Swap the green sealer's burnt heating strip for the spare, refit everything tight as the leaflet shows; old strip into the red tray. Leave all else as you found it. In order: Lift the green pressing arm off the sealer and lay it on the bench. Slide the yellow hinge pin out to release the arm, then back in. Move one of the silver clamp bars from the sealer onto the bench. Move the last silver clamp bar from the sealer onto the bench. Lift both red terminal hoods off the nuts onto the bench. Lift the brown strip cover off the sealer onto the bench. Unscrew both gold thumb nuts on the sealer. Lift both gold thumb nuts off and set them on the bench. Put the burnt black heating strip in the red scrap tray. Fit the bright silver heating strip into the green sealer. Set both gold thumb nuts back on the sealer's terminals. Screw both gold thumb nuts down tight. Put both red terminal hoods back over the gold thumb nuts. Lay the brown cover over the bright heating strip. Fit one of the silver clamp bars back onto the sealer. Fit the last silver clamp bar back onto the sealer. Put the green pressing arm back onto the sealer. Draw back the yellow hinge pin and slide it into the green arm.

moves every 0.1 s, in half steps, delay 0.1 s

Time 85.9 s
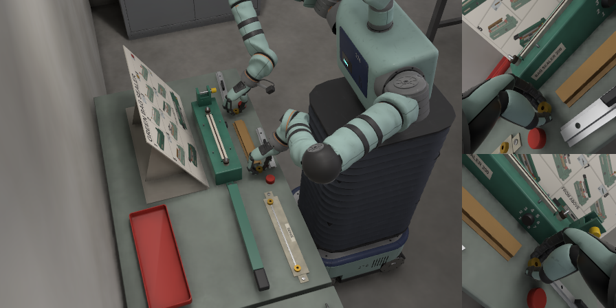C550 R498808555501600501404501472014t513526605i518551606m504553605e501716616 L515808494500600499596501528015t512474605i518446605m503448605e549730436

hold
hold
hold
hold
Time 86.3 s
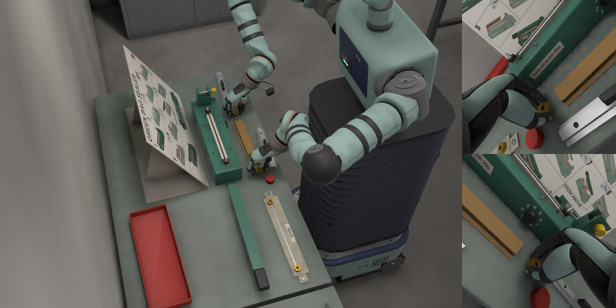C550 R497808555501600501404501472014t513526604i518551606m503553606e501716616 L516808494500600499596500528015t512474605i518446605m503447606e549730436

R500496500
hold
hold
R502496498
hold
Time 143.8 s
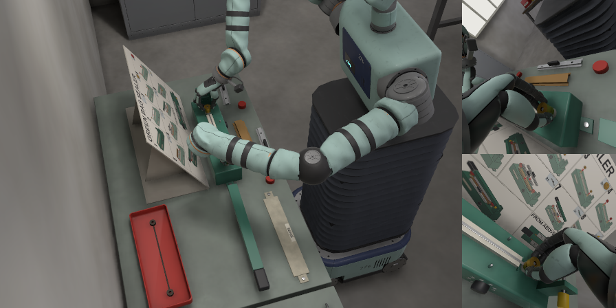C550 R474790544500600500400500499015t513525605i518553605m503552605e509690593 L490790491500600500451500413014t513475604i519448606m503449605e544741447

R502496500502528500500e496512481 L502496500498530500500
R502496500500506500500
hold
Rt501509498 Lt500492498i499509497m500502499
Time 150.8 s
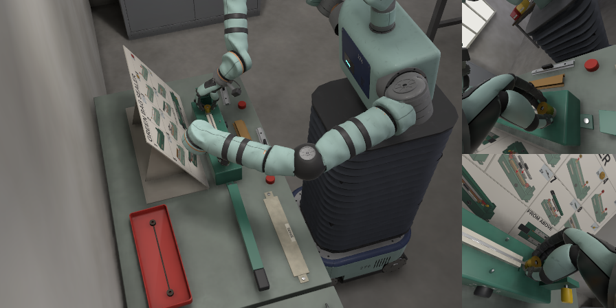C550 R475791544500600501402500482019t512524605i517556606m503554606e506700608 L490791491501600499467499406020t513478604i518445605m503446606e548744441

R504492501500392500500t501496500i500502500 L502496498502392502500t500502500i500497500m500495500
R504490501498402500500t501498500m500503500e514468504 L504496501502402502500
R502492500498426500500e511450459 L504498502502428500500
R498490498498448500500 L502498500502448500500i499500500
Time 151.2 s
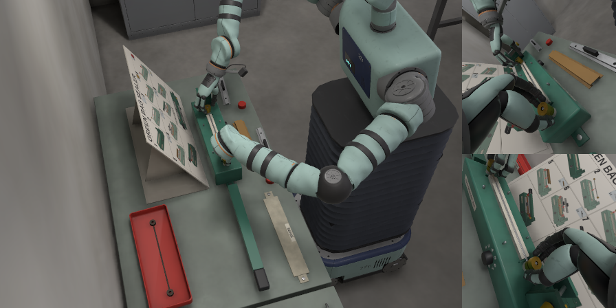C550 R476790544500600501441500419026t513520605i517559606m503559606e509694611 L491790491501600499540499408026t513480604i518441605m503441606e559743429

R498490498498458500500e508462437 L500498498500456500500
R500490500500458500500e503484460 L502496500500458500500
R504494502502448500500e495504475 L504496502500448500500
R504496501500422500500e485526488 L502496502498424500500
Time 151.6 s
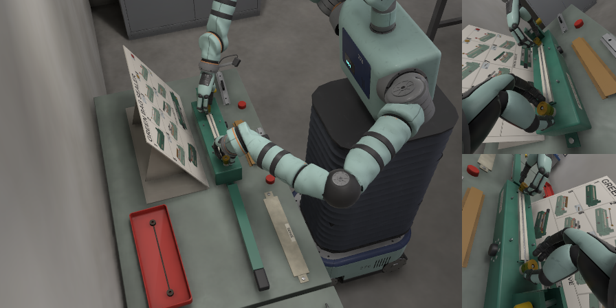C550 R475788544499600500473500404026t513520605i517559606m503559606e510689603 L490791491501600500570499428026t513480604i518441605m503441606e561739426

R506498501500402498500e474554499 L502498502498402500500
R503500504502394498500e470572500 L500498502500394502500
R499500506502394500500e470580486 L500496502500392502500
R499500504500394500500 L500496502500390500500
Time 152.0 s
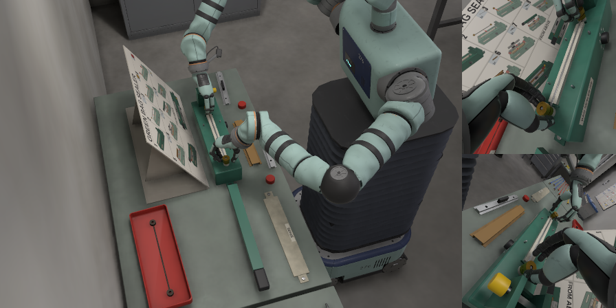C550 R475788544500600500536500407026t513520605i517559606m503559606e506698603 L491791491501600500598499483026t513480604i518441605m503441606e559738428

R502498502500410498500e483558447 L500494500498408502500
R506498501500452498500 L502496500498452502500
L504496501498486500500
hold
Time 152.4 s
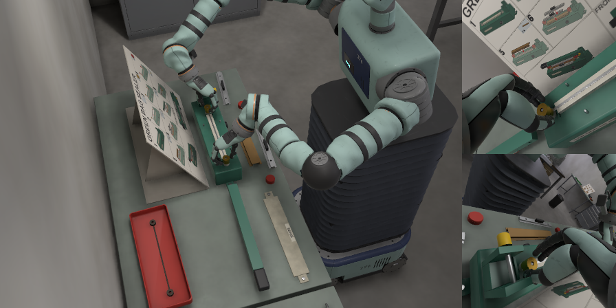C550 R475789544500600500583500444026t513520605i517559606m503559606e502709596 L490791491500600500590500543026t513480604i517441605m503441606e550737437

hold
R502504500t500506500i500494500m500494500 L502496500t500495500i500504500m500506499
R502510502502502502500t500507500i500493500 L502496500500502500500i500505500
Ri500493500m500494500 Lt500495500i500505500m500506500
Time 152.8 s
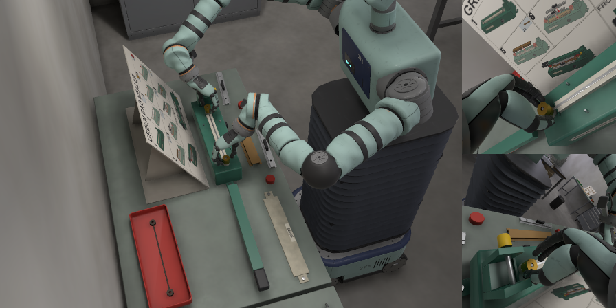C550 R475789544500600500583500444024t513521605i517558606m503558606e502709596 L490790491501600500590500544025t513479605i517442605m503442606e550737437

R504498502500502500500t500500499i500493499m500493499 L504496501500502500500t500496500i500505500m500505500
Ri500498499m500494499 Lt500501500i500501500m500505500
R502498500500502500500t500505499i500496499m500498499 L504496501500502500500t500497499i500503499m500501499
Rt501511498i500495499 Lt500493498i500506498m500501499
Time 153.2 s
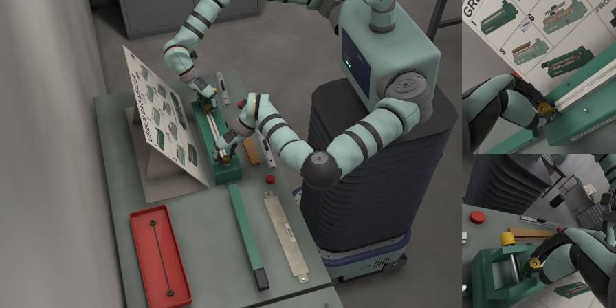C550 R475790545500600500582500443016t513522605i517552606m503551606e502710596 L490790491500600500590500543017t513476605i518446606m503448606e550737437

R502496502500510500500t501515497i500492498m501498498 L502498500500510500500t501489497i500508498m500502498
R504496501500548500500t501511497 L502498500500546500500t500491498
R504496501500586502500m501496498 L504498501502586500500t500492498i499506498m500503499
R504496501500602502500t502511497m500495498 L504496501502604500500t500492498
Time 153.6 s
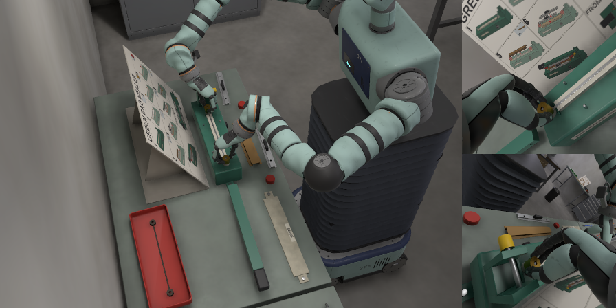C550 R475790545500600501565501424014t512525605i518552606m504553605e504706604 L490790491501600500598499519014t513474604i518447605m503448605e555738431

R502496498498606500500i499492497 L504496499502608500500t500491498i499507498m501504499e539494465
R502496498498606500500t504512497 L504498501502606500500
R502496498500606502500t505512497 L502498500502606502500t500492498
R500496498500606502500t507512497 L502496498502606502500
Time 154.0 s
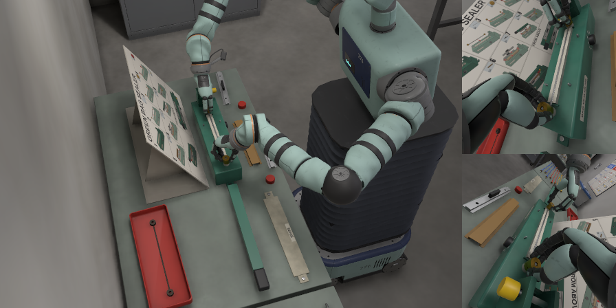C550 R475790544500600501501501400014t509525604i519550605m503552605e507698610 L491790491502600499587498451014t514473604i518447605m503447606e561737426

R498496498498608502500 L501496496502608500500
R496496499500608502500t504510497i499495498e515460427 L500496498502608500500
R496496503500606502500i499496499e508482435 L502496500502608500500t495493498m500505498
R495496505502606502500t499509497m500492497e498504451 L502496500500608500500
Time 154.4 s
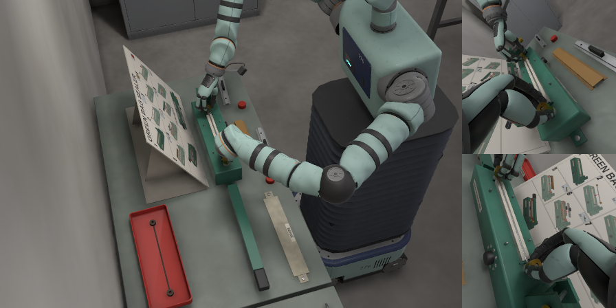C550 R475790543500600500421500439010t516528604i518548604m503554606e512686596 L491790490500600499515499401013t518472604i517446606m503447606e553742434

R495496505502608502500e488522464 L502496502500608500500t492496498i500507498m501504498
R497498510500608500500e482538469 L501496504500608498500m501506497
R501498508500598500500e480546471 L499496504498600500500t495495498i500508498
R503498506500560500500e484536484 L499496504498562502500t494494498i500506498
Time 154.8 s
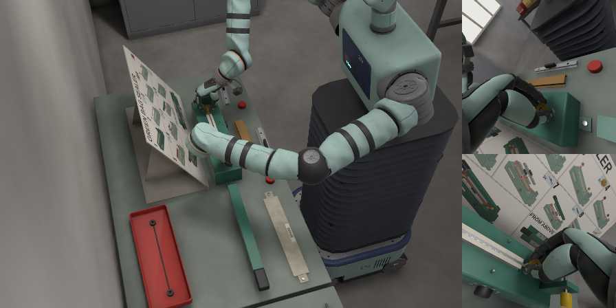C550 R474790543500600500400500505011t516527604i518549605m503553606e510690590 L491790490500600501446501416013t516472604i518448605m503446605e543741448

R505500507500522500500 L501494504498522500500m501507498
Rt499508498i499494498
hold
R503496504
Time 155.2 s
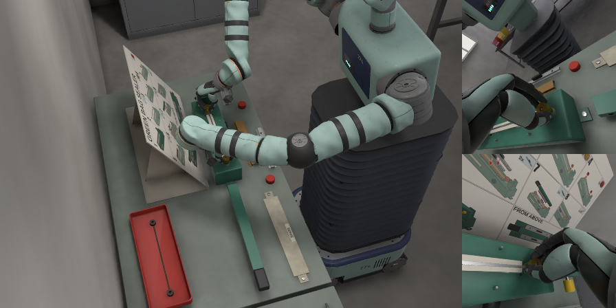C550 R474790543499600501405499532011t514528604i519549605m503554606e508693588 L490790490500600501425501434014t513473604i518448605m504446606e540740456

hold
hold
hold
R503498508t499507498i499495498m501493497 Lt497494498i499505499m500505498
R505500511t500503499i499498499m500497499e492514513 Lt499497499i500502499m500502499
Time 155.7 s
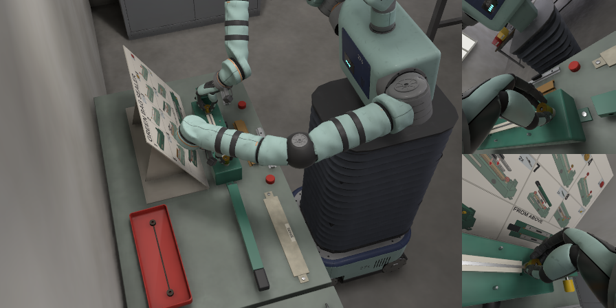C550 R474790543499600501405499532011t514528604i519549605m503554606e508693588 L490790490500600501425501434014t513473604i518448605m504446606e540740456

Rt500499500i500501500m500501500e490520517 Lt500501500i500499500m500499500
L503492506t500501500
R503492508t500498500i500501500m500502500 L503474506498498500500t500502500i500498500m500499500
R501482504t499498500i499500499m500503500 L506458503500492500500t500502500i500498500m500498500
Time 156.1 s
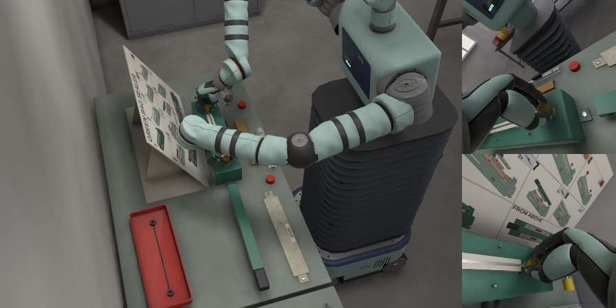C550 R475790544499600501405499532015t515526604i520553606m503555606e507695590 L490790490500600500425501434017t514475604i518446605m504445606e540739456

R502470502t499496500i499502499m499505500 L514468500500476500500t500504500i500495500m500495500
R502456502t499490500i499510499m499512499 L522486499500458500500t500508500i500491500m500492500
R504444502498498500500t499491500i499510500m499512499 L531500498500438500500t499508500
R507438507498494500500m500511499 L535510494500424500500i499495500
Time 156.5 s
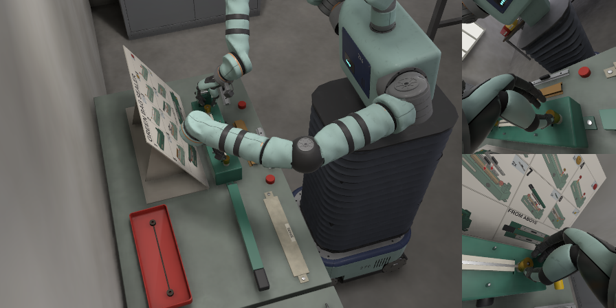C550 R475784545499600501405499532023t514521604i519557605m503559606e509691592 L493784490500600500438500422026t513479604i518441605m504441606e543738448

R520450517500486500500m500503500 L535514494500418500500m500498499
R533468526500480500500m501498500 L537514495500416500500
R542486534500476500500m501496500 L537512495502416500500e571500433
R545502538500472500500 L537512497502416500500
